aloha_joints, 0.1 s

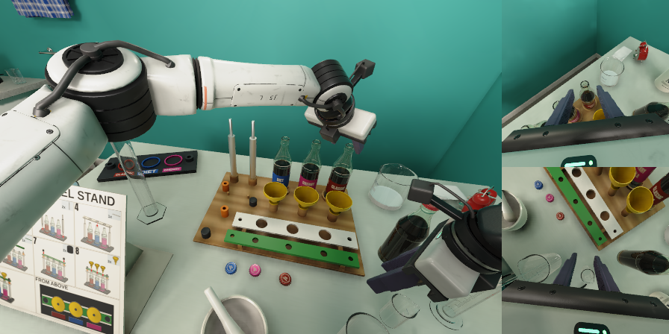R joints 118 60 -120 131 91 -62 21, 384 -189 122, 18 20 -96, 74 -67 0, 42. L joints 106 0 -105 64 -96 46 -141, 665 -130 238, 59 -39 -71, -55 -83 0, 56. Torso joints 393. Base. Head 12 38. Camera 154 18 524, 77 16 -62, 21 -98 0
[1.845, -0.003, -1.833, 1.108, -1.668, 0.801, -2.464, 0.44, 2.054, 1.048, -2.098, 2.292, 1.583, -1.089, 0.371, 0.33, 0.393, 0.000, 0.000, 0.000, 0.210, 0.662]

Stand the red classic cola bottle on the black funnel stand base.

[1.837, -0.012, -1.832, 1.089, -1.665, 0.799, -2.476, 0.44, 2.053, 1.048, -2.099, 2.292, 1.583, -1.089, 0.371, 0.33, 0.393, 0.000, 0.000, 0.000, 0.210, 0.662]
